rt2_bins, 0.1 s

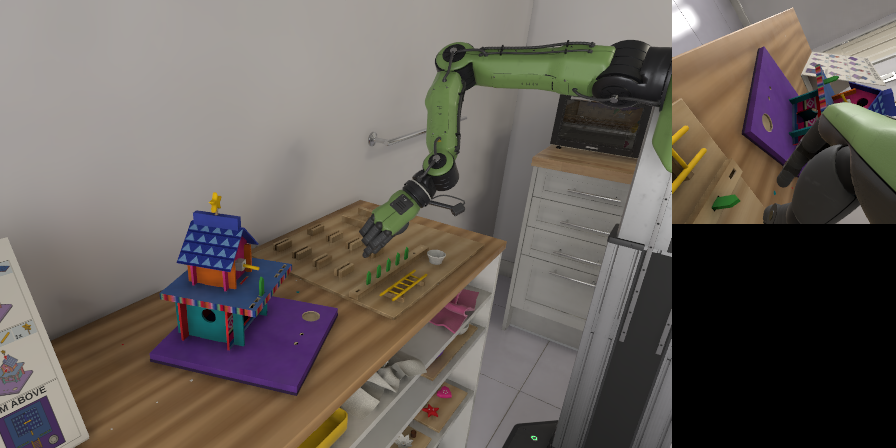R 421 -511 981, 10 -49 -86, 99 3 10, 10, tips 15 29 125, 15 64 126, 7 44 74, -10 40 66. Base. Camera 1221 -19 1439, -74 -55 -39, -60 80 3

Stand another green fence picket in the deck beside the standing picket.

0 128 128 123 128 128 128 230 128 128 128 128 128 128 128 128 128 128 128 128 128 128 128
